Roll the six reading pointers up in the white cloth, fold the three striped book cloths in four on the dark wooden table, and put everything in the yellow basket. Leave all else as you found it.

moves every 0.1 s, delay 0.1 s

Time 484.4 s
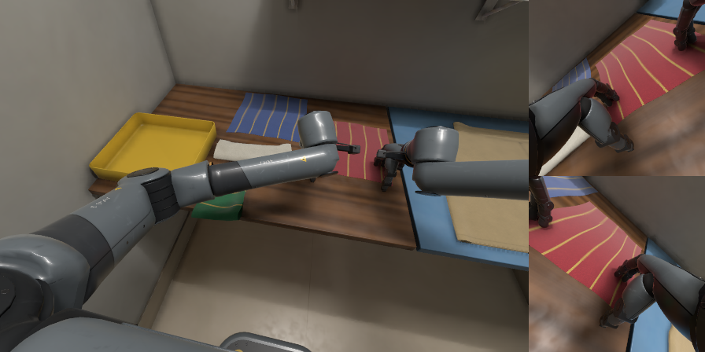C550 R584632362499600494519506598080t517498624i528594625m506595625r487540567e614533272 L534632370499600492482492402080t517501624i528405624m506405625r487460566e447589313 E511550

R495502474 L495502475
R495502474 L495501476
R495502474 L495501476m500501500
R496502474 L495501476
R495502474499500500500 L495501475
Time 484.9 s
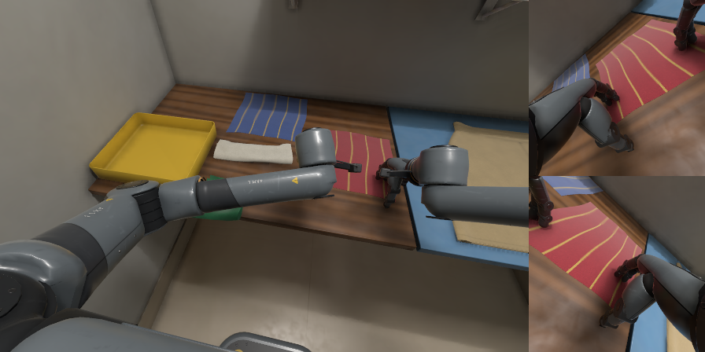C550 R581632348499600494519506598079t517498624i528594625m506595625r487540567e619533263 L532632357499600492482492402080t517501624i528405624m506404625r487460566e441594310 E511550

R495502474 L495501475m500501500
R495502475 L495500476
R496502474 L495500476
R496502474m500499500 L495500476m500501500
R496502474 L496501475
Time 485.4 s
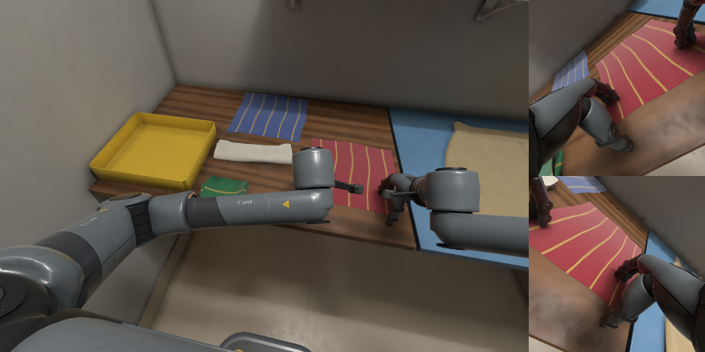C550 R579632335499600494519506598079t517498624i528594625m506595625r487540567e623533253 L529632343499600492481492402080t517501624i528405624m506405624r487460566e437598306 E511550

R495502474 L496501476
R495502475 L496502477501500500500
R496504477504500499500m500500501 L496504478506499499500
R497506478509500498500 L496506479511499498500
R497507481512500498500 L496506482512500498500
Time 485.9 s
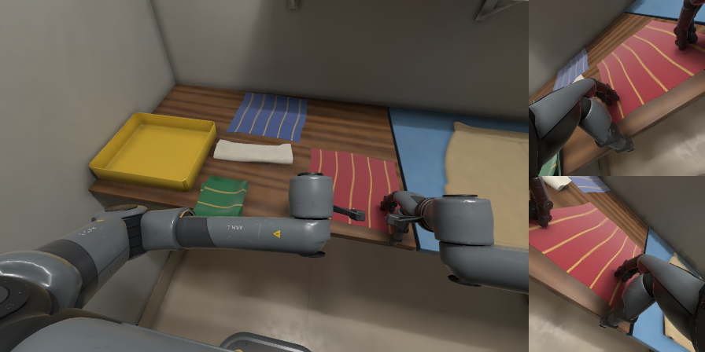C550 R577632322500600497519503598080t517498624i528594625m506595625r487540567e626534244 L527633331499600496482496402080t517501624i528405624m506405624r487460566e434602301 E511550

R497507484512500498500m500498500 L497505486511500498500m500501501
R498505488509500498500 L498505490509500499500
R499504492506500499500 L499504494506500499500
L499503497
R500501499501500500500 Lm500501500
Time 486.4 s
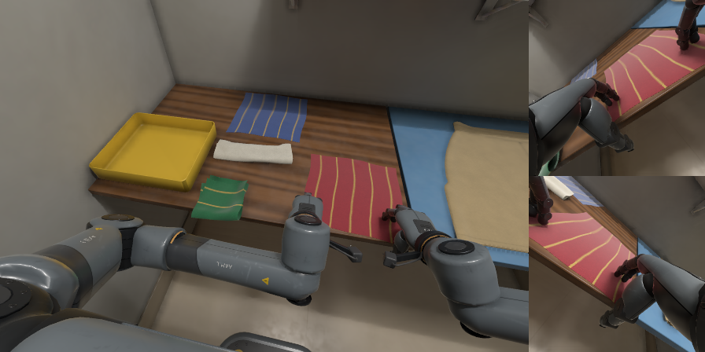C550 R575634315504599516518483597080t517498624i528594625m506595625r487540567e627539238 L526635324503599515482516403080t517501624i528405624m506404625r487460566e430604298 E511550

R500501500
hold
L500501500500500500500m500502500
R499502498502500500500 L500503498502500500500
R499503496504500499500m500499499 L499504495504499499500
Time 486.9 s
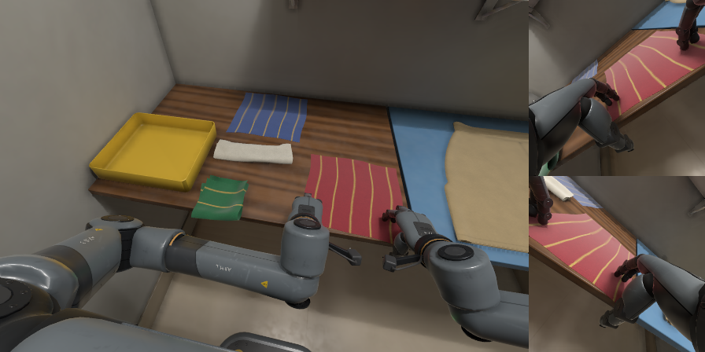C550 R575635315504598518518482597080t517498624i528594625m506595625r487540567e627539238 L526635324503599516482517403080t517501624i528405624m506404625r487460566e430604298 E511550

R499504494506500498500 L498504492506499499500
R499504493508500498500 L498504491508500499500m500503500
R499504493509499499500 L498504491509500498500
R499505493509499499500 L498505491509500498500
R499506493509500498500m500501501 L498506491510500498500
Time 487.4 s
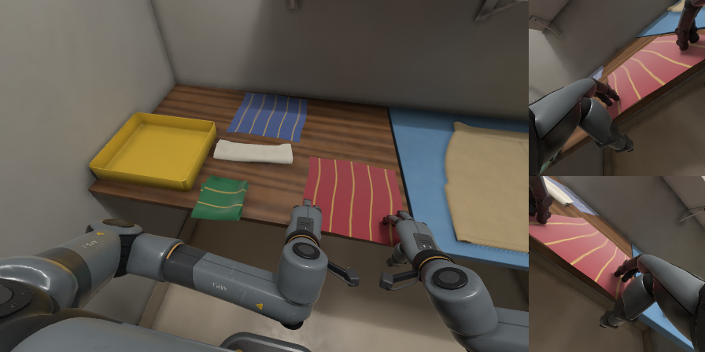C550 R575636313506595530517470594079t517498624i528595625m506594624r487540567e627542237 L525637320505596529482530406079t517501624i528405624m506406625r487460566e429605296 E511550

R498506494509500498500 L498507491509499498500
R499506495507500498500 L499507492507499499500
R499504496505500499500 L499506495505500499500m500501500
R500503498m500498500
L500503499500500500500
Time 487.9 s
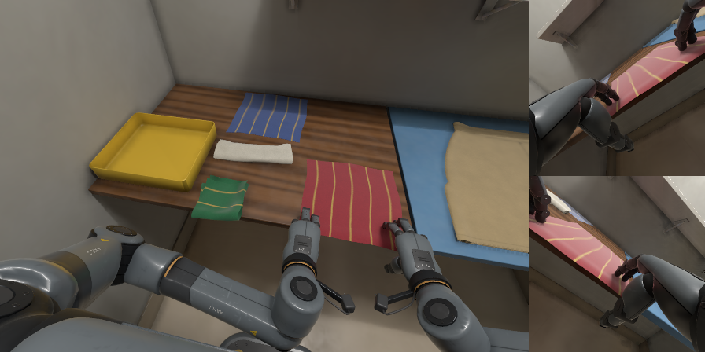C550 R574638310509589544516455588081t517498624i528596625m506597625r487540567e628548239 L524639316508589544484545412081t517501624i528405624m506403624r487460566e429607293 E511550

Lm500504501
Ri500498500m500497500 L500502500i500501501
hold
R500502499 L499502499i500502501m500505500
R500502497m500497500 L499503497m500506500
R499502496i500498501 L499503496
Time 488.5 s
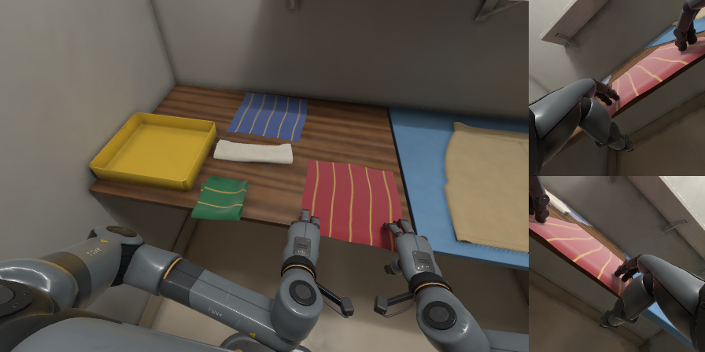C550 R574639310509589545516454588081t517498624i528595624m506596624r487540567e628548239 L524639316508589545484546413082t517501624i528404625m506403625r487460566e429607293 E511550

R499502497 L499503496i500503500m500506500
R500502498i500497501
L500503499m500507500
R500502500499500500500m500496500
hold
Ri500496500m500496501 L500502500
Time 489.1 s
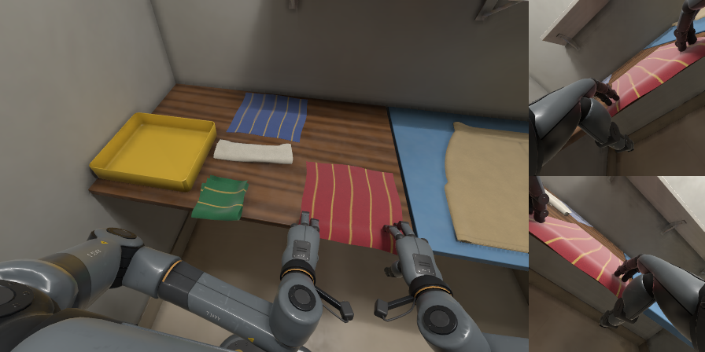C550 R574639309509589545516454587080t517498624i528596625m506595624r487540567e628548239 L524639315508589545484546413080t517501624i528405625m506404624r487460566e429607293 E511550

R500498500 L500498500m500507501
R500494500500500500500t500502500 L500494501499500500500t500498500i500503500m500504501
R501495502503500500500t500503500i500499500m500498500 L501495505503500500500t500496500
R502497504507500499500t500509500i500497500m500497499r500500497 L501497508508500499500t500499500
R502499505511500498500t499500500i500500499m500500499r500499500 L501499508511500498500t500499500i500501500m500502499
